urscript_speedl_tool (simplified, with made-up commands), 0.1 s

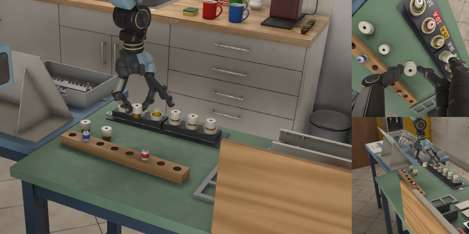R -86 621 1395, 7 100 3, 90 -8 42, 28, tips 0 -27 175, 30 102 173, 0 24 177, -30 100 174. Camera 742, 2 43 90, 100 -5 0

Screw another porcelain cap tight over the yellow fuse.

speedl(in_tool([0.061, 0.147, 0.009, -0.04, 0.11, -1.55]), a=5)
rq_move(233)
set_thumb([0.000, 0.000, 0.000])
set_index([0.000, -0.014, 0.006])
set_middle([0.000, 0.000, 0.000])
set_ring([0.000, 0.000, 0.000])
